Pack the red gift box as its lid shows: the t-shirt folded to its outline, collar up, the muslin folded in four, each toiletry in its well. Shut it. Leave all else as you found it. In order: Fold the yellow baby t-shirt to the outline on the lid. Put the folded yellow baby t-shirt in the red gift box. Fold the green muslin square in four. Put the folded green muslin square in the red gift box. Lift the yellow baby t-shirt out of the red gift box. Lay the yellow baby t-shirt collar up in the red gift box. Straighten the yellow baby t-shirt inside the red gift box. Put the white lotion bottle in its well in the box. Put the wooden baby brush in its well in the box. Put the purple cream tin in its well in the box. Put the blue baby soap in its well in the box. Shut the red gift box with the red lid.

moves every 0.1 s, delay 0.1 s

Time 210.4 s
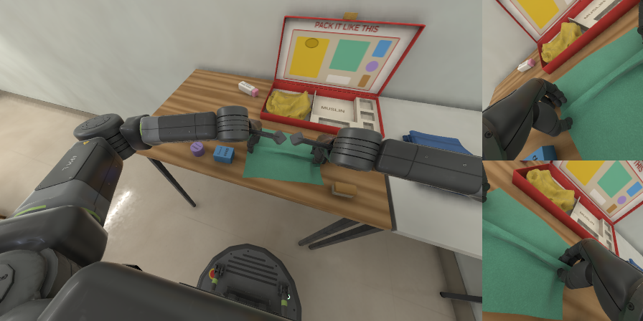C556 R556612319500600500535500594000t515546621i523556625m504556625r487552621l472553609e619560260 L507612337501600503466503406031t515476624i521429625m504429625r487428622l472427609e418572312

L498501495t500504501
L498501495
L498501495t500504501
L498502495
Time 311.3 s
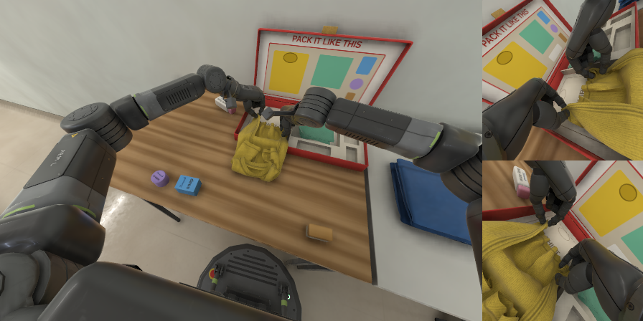C556 R536611351500600504497496600000t515536622i516558624m506543573r490540565l478539558e601561277 L512606370521597508409522466000t516459623i516444625m507455563r490457556l478458551e417565313

Ri502486494m500500497r500500497l501501497
Rt502517494i503485494m500500497r500500497
R501502499t502517493i503485493m500500497l500500498
Rt502519492i503482492m500500497r500500497l500500498
Rt502519492m500500497l500500498
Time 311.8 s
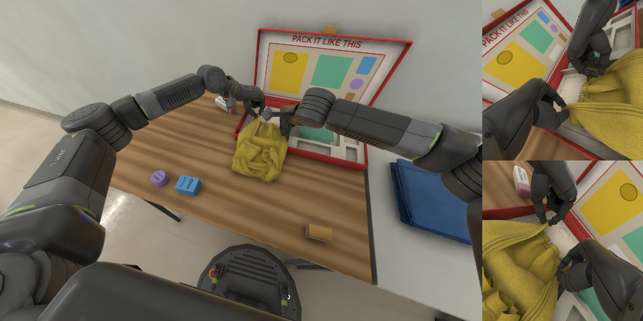C556 R535611350500600504497496600000t516541622i518554623m506543568r490540561l479540555e601561277 L512606370521597508409522466000t516459623i516444625m507455563r490457556l478458551e417565313

R501503499t502520491i502481491m500500497r500501497l500501498
Rt502520491i500480490m500500497l500501498
Rm500501498
R501502499t505517493i503481491r499501499l500501499
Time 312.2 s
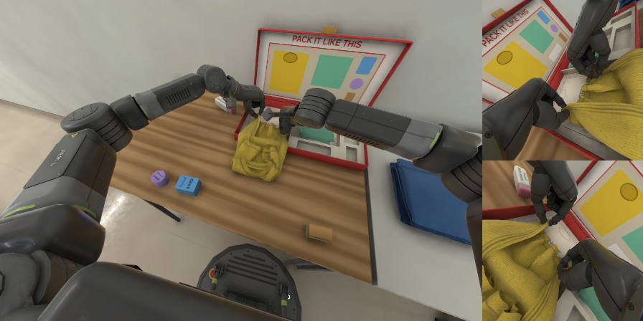C557 R535611350500600504496496600000t513545620i518553623m507543565r490541558l479541552e601561277 L512606370521597508409522466000t516459623i516444625m507455563r490457556l478458551e418565313

R501503499t505518492i503479490m500501499r499501499
Rt505520491i504478489m500501499
Ri505477488r500501499
Rt506521490
Ri504477488r500501499
Rt506521490
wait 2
R502502499500499500500
R501500499
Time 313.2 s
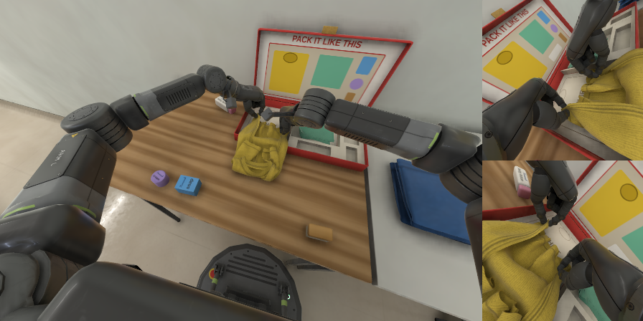C556 R535611351500600504496496600000t512545621i517553623m507545563r490543556l478542551e601561277 L512606370521597508409522466000t516459623i516444625m507455563r490457556l478458551e418565313

R501499499500498500500
R501498499 L500499499500501500500
R501496500501498500500i504477488
R500495500501498500500 L501499499
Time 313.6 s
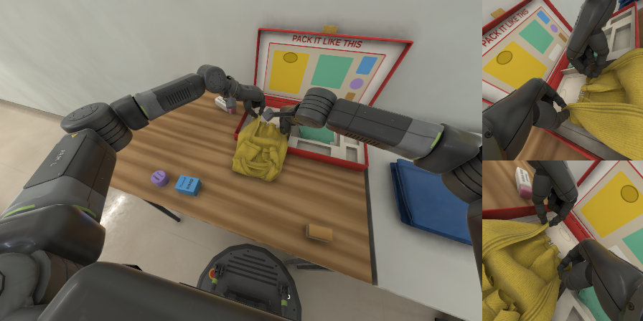C557 R535611350500600504494496600000t512545621i517553623m507545563r490543556l478542551e601561277 L512606370521597508409522466000t516459623i516444625m507455563r490457556l478458551e417565313

R499495501502496500500t507521490 L501498499
R499495502503493501500 L501498500500500499500
R499495503503492501500t507522489
R499495503503492501500 L501499500
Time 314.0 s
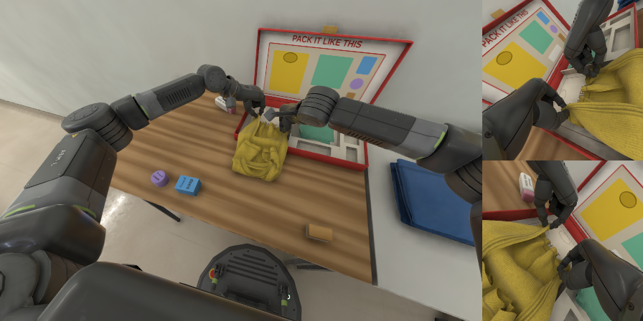C557 R535609351499600507488493599000t511545621i517552624m507545563r490543556l478542551e602561276 L512606370521597508409523466000t516459623i516444625m507455563r490457556l478458551e418566313

R498494503504492501500 L501498501501500499500
R498495503504492501500
R498496504504492501500 L501499502501500499500
R499497506504492501500 L501499503501500498500
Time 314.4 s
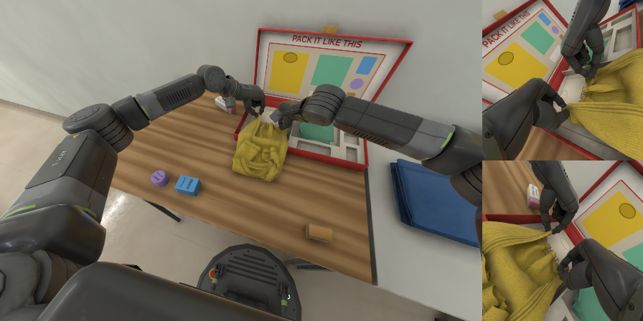C557 R534608353497599511477489597000t511545621i517552623m507545563r490543556l478542551e604561275 L512606371523597508409524467000t516459623i516444625m507455563r490457556l478458551e418566313

R500497507504492501500 L502498503501500497500
R500497508504492501500 L502498502
R499497508504492502500 L503498503501500498500
R499497507504492502500 L503498503501500498500
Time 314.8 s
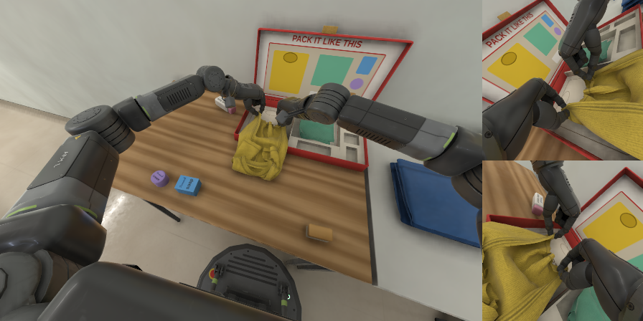C557 R534607357494599516466483593000t511545621i517552623m507545563r490543556l478542551e605562274 L513606372525596509410527467000t516459623i516444625m507455563r490457556l478458551e418567313

R500498507503493501500 L503499504501500498500
R501498508503494501500 L503499505
R501499509503494502500i504478488 L503499506
R501499509503494502500e498499501 L503498507500500499500
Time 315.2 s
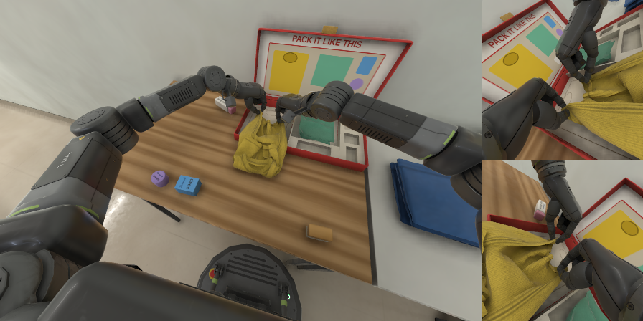C557 R533606360490598519457478588000t510545621i517551623m507545563r490543556l478542551e605562274 L514606374528596510410530467000t516459623i516444625m507455563r490457556l478458551e420568313

R501499508503494502500 L504497506
R501498508503495501500 L503498506501500499500
R501499505502497501500 L502499503
hold
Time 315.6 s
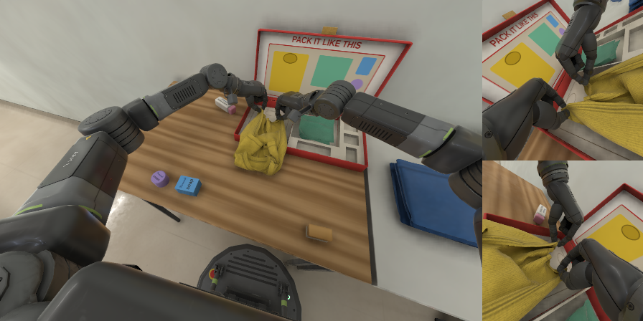C556 R534606365486597522451474583000t510545621i517551623m507545563r490543556l478542551e604562275 L516606378529595510411531467000t516459623i516444625m507455563r490457556l478458551e423569314

R500499499
hold
hold
hold
L500499499500499500500
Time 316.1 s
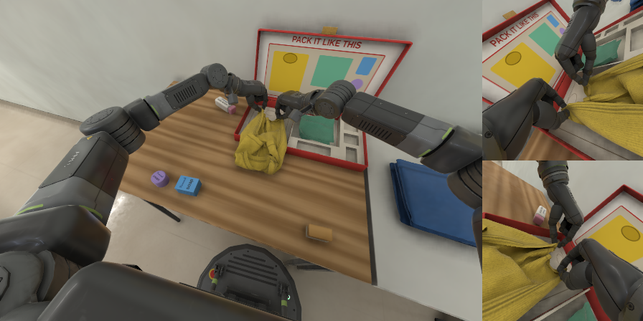C556 R534606365485596523450473582000t510545621i517551623m507545563r490543556l478542551e604563275 L516606378529595511411531467000t516459623i516444625m507455563r490457556l478458551e423569314

R502499502500502500500 L500500501500497499500
R505499504501504500500 L500500503500495499500
R506499506501504500500 L499500505501494499500
R506499506500504500500 L500499505501494498500
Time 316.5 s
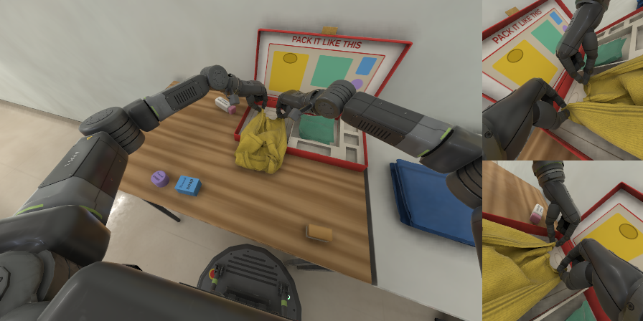C556 R535606367486596524453472584000t510545621i517551623m507545563r490543556l478542551e604563275 L516606380529595513413532462000t516459623i516444625m507455563r490457556l478458551e423569314

R505498506500504500500 L500499505501493498500
R505498506501504500500 L499501504501493499500
R506500505501505500500 L499501504501494499500
R506502505500505500500 L500501504501495499500
